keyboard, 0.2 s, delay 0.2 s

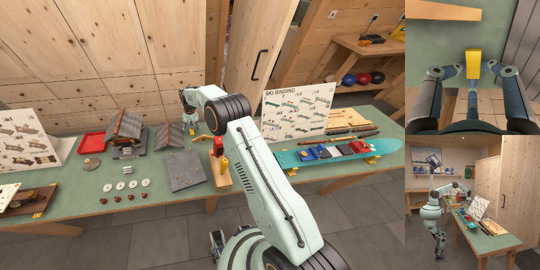R -67 663 570, 1 100 0, -94 1 35, 26, tips 0 -19 146, 19 12 146, -18 11 145. Base. Head -9 52. Camera 678, 0 78 62, 100 0 0

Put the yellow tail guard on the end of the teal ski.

> r2 x15
